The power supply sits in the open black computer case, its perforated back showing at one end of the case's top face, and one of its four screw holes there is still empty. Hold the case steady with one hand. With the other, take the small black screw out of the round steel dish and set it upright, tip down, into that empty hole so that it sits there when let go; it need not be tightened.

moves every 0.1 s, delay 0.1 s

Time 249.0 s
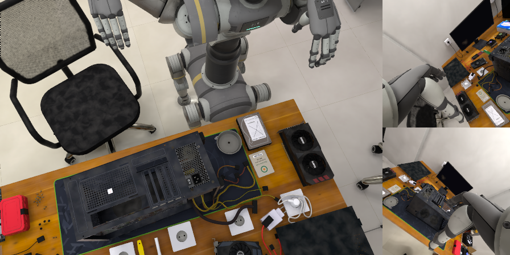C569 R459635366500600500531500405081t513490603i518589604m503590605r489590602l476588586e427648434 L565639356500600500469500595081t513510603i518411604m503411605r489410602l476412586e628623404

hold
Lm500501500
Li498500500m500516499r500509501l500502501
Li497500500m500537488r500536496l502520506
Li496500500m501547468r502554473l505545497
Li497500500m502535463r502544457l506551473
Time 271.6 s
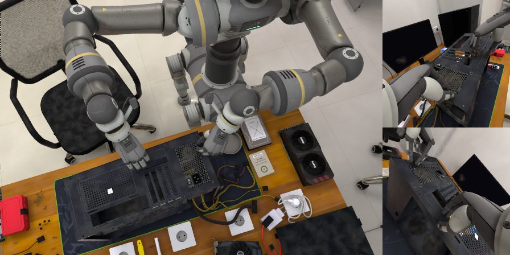C569 R463707309500600499562499422017t513525604i518554605m503554605r490554602l477557592e419670398 L506707318457589513523497597000t514470605i513452606m505463557r492465550l482466546e605672365

L500501499t500501500
Rt500497501 Lt500503500i499496500
Lt500507499i499494499m500500501r500500501l500500501
Lt499507499i499495499m500500502r500500502
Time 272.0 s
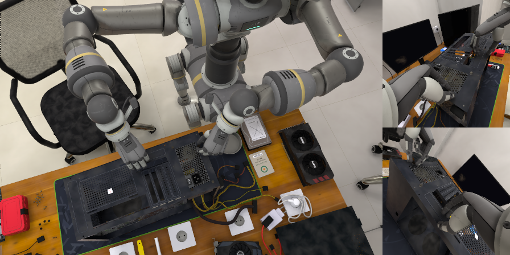C569 R463707309500600499562500422017t513525605i518554606m503554605r490554602l477557592e419670398 L506708318457589514524497597002t514471605i513450606m505463557r492465550l482466546e605672365

Li500497500l500500501
R500504500 Lt499501500m500500502r500500502l500500501
Lt499499500m500500502l500500501
Ri499501500 Li500501500r500500502l500500501
Lt500498500m500500502l500500501
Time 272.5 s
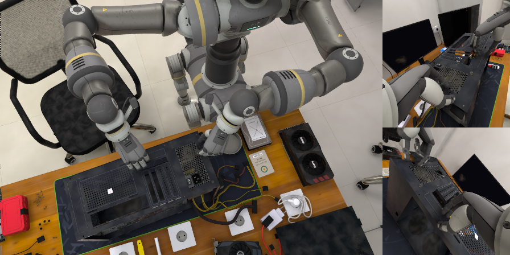C569 R463707309500600500562500422017t513525605i518554606m503554605r490554602l477557592e419670398 L506708318457589514524497597009t513476604i513446606m505463561r492465554l481466548e605672365

Rt500497500 Lt500499500l500500501
Lr500501502l501501502
Ri500501500
Rt500495500i500503500m500502500r500502500l500502500 Lr500501501
R500500500i500504500 L500497500
R500494500t500495500i501505500r500502500 L500492500
R499485501t500496500i501507500m500505500r500505500l500504500 L500486500
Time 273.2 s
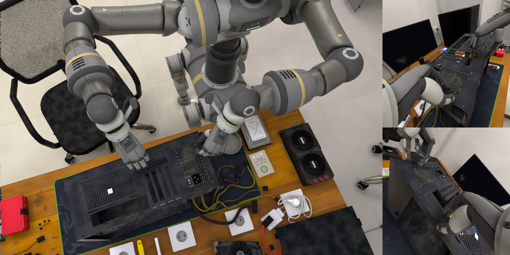C569 R463707309500600500562500422024t513520605i517557605m503556605r490556602l477558592e419670398 L506707318457589514524497597008t513476604i513446605m505463562r492466556l482467550e605672365

R499478503t500495500i500507500m500507500r500508500l500508500 L501481502t500502500i500498500
R498474508t500493500i500508500m500510500r500510500l501509500 L504477506t500505500i500495500e504483504
R496472512t500491500i500509500m500511500r500511500l501509500 L509475511t500508500i500491500e510474508
R495474517l501505500 L514477517t500510500i500489500e516475510
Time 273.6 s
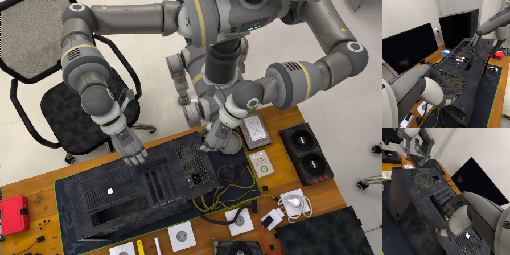C569 R462697312500600500562500422039t512514605i518565605m503565605r489565602l477567592e419669399 L508698319457589514523497597013t513479604i513443605m505463562r492466556l482467550e605667366

R494479520m500504500l500504500 L517481522t500511500i500489500e520482510
R494485519l500503500 L516485522t500509500i500492500
R495488516 L515488519
R496491513 L512490515
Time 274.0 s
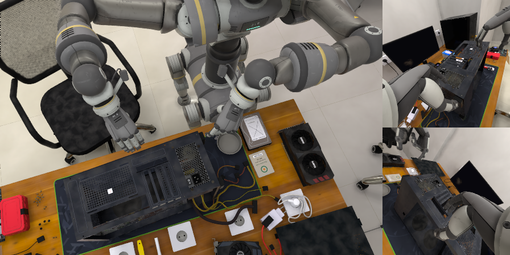C569 R460688320500600500562500422050t512508604i518571605m503571605r489571602l477573592e419665407 L514689329457589513523497597031t513490604i513431606m505463562r492466556l482467550e613658371

R497494510 L510491513
R498497505 L508493511
L506495507
L503498503
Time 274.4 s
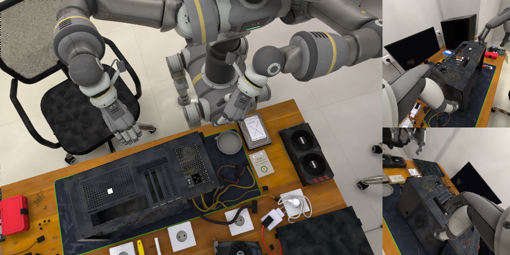C569 R458686324500600500562500422050t512508604i518571605m503571605r489571602l477573592e419663411 L518686334457589513523497597033t513492604i513430606m505463562r492466556l482467550e619655374

hold
L500500500
hold
hold
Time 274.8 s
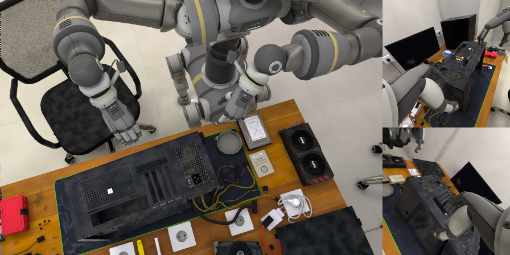C569 R458686323500600500562500422050t512508604i518571605m503571605r489571602l477573592e419663411 L519685335457589514523497597033t513492604i513430606m505463562r492466556l482467550e620655374

hold
hold
hold
hold
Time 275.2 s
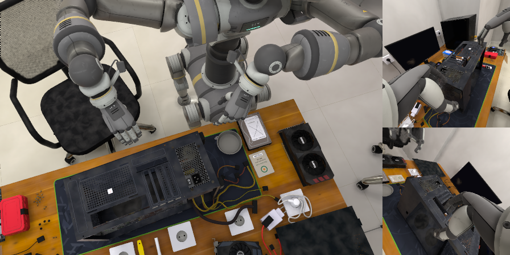C569 R458686323500600500562500422050t512508604i518571605m503571605r489571602l477573592e419663411 L519685335457589514523497597033t513492604i513430606m505463562r492466556l482467550e620655374

done
